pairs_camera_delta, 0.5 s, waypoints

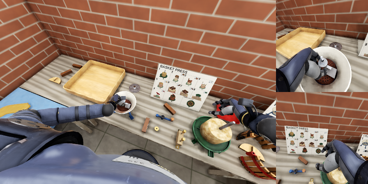R 374 80 516, -39 24 89, 63 -64 45, 27, tips 15 18 125, 15 76 125, 6 44 74, -10 40 66, -21 39 60. L -111 76 770, 43 35 83, 41 75 -53, 13, tips 15 -27 124, 15 -65 125, 6 -44 74, -10 -41 66, -22 -39 59. Base. Head 17 55. Camera 1568, 0 -57 -82

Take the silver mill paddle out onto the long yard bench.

R: position x=+0 y=+0 z=+0 rotation rx=+0.2 ry=+0.0 rz=+0.6 grip=+1 thumb thumb_x=+0 thumb_y=+0 thumb_z=+0 index index_x=+0 index_y=+0 index_z=+0 middle middle_x=+0 middle_y=+0 middle_z=+1 ring ring_x=+0 ring_y=+0 ring_z=+0 little little_x=+1 little_y=-1 little_z=+0 | L: position x=+1 y=-3 z=-5 grip=-13 thumb thumb_x=+1 thumb_y=-14 thumb_z=-3 index index_x=+2 index_y=+9 index_z=-3 middle middle_x=+0 middle_y=+0 middle_z=-2 ring ring_x=+0 ring_y=+0 ring_z=-2 little little_x=+1 little_y=+0 little_z=-2 | base forward=+0 left=+0 turn_left=+0.0
